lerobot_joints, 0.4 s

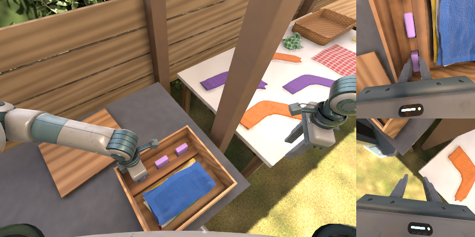R joints 56 76 -68 135 76 -88 -14, 395 -382 208, 0 0 -100, 95 -30 0, 50. L joints 62 39 -105 133 -129 83 45, 349 150 60, 0 0 -100, -82 -57 0, 22. Torso joints 839. Base. Head 0 54. Camera 127 -1 754, 58 0 -81, 0 -100 0
{"right_j1.pos": 55.9, "right_j2.pos": 76.2, "right_j3.pos": -68.2, "right_j4.pos": 135.4, "right_j5.pos": 76.2, "right_j6.pos": -87.5, "right_j7.pos": -14.4, "right_grip.pos": 39, "left_j1.pos": 62.3, "left_j2.pos": 38.7, "left_j3.pos": -105.3, "left_j4.pos": 133.3, "left_j5.pos": -128.6, "left_j6.pos": 82.7, "left_j7.pos": 44.7, "left_grip.pos": 17, "t1.pos": 838.8, "forward.pos": 0.0, "left.pos": 0.0, "turn_left.pos": 0.0, "pan.pos": 0.0, "tilt.pos": 54.3}

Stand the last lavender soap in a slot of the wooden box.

{"right_j1.pos": 55.9, "right_j2.pos": 76.2, "right_j3.pos": -68.2, "right_j4.pos": 135.4, "right_j5.pos": 76.2, "right_j6.pos": -87.5, "right_j7.pos": -14.4, "right_grip.pos": 39, "left_j1.pos": 61.6, "left_j2.pos": 38.6, "left_j3.pos": -105.5, "left_j4.pos": 132.6, "left_j5.pos": -129.5, "left_j6.pos": 82.3, "left_j7.pos": 44.4, "left_grip.pos": 14, "t1.pos": 838.8, "forward.pos": -0.1, "left.pos": -0.1, "turn_left.pos": 0.0, "pan.pos": -0.1, "tilt.pos": 54.4}
